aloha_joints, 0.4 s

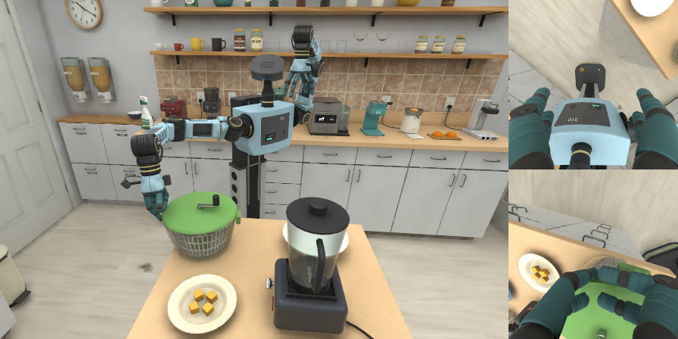R joints 57 105 -53 68 -79 84 -4, 325 -711 143, 23 -5 -97, -84 49 -22, 0, tips 2 0 133, 19 13 105, -19 12 105, -19 -13 106. L joints 164 0 -110 63 -15 110 -26, 283 -40 451, 0 0 -100, 0 -100 0, 112, tips 19 66 131, 19 -66 131, -19 -66 131, -19 66 131. Torso joints 704. Camera 1055 -938 628, -69 59 -42, 64 77 1
[2.869, -0.006, -1.922, 1.099, -0.268, 1.927, -0.457, 1.00, 0.019, 0.066, 0.131, 0.019, -0.066, 0.131, -0.019, -0.066, 0.131, -0.019, 0.066, 0.131, 0.993, 1.832, -0.934, 1.190, -1.378, 1.472, -0.065, 0.00, 0.002, 0.000, 0.133, 0.019, 0.013, 0.105, -0.019, 0.012, 0.105, -0.019, -0.013, 0.106, 0.704]

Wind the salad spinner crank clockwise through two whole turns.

[2.870, -0.005, -1.922, 1.100, -0.268, 1.927, -0.458, 1.00, 0.019, 0.066, 0.131, 0.019, -0.066, 0.131, -0.019, -0.066, 0.131, -0.019, 0.066, 0.131, 0.993, 1.859, -0.945, 1.292, -1.364, 1.452, 0.011, 0.00, 0.000, 0.001, 0.132, 0.019, 0.013, 0.106, -0.019, 0.013, 0.106, -0.019, -0.013, 0.106, 0.704]
